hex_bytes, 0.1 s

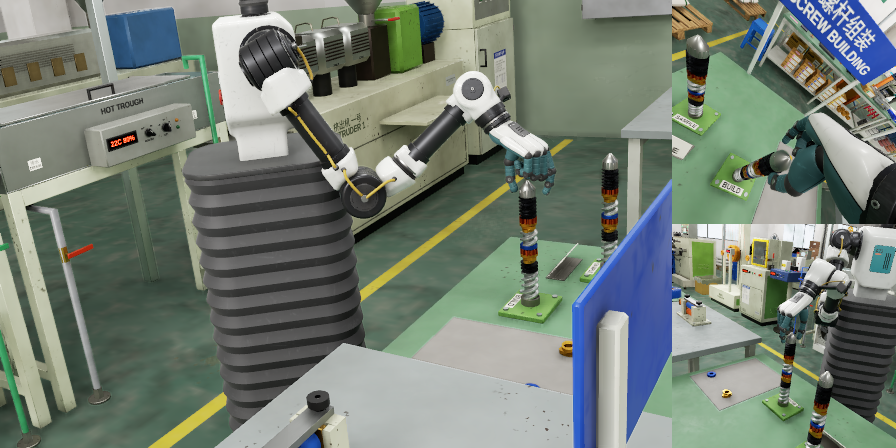R 337 464 1440, 1 100 0, 81 -1 -59, 32, tips 15 14 124, 15 80 125, 6 43 75, -10 40 66, -22 39 59. Base. Camera 728, -4 33 94, 99 11 0

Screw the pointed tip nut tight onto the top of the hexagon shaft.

7FC7F77FF8037FF722A96800800800800800800800800800800800800800800800800800800
